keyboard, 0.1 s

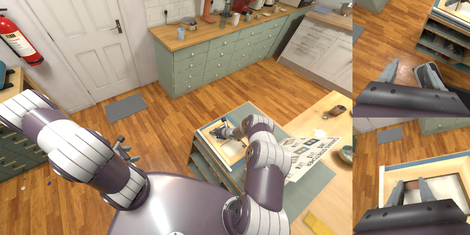R 274 874 515, -34 76 55, 85 1 52, 39. L -230 712 281, 39 82 42, 73 1 -68, 66. Base. Camera 925, 0 81 59, 100 0 0

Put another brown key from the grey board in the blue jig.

R> f1 x39
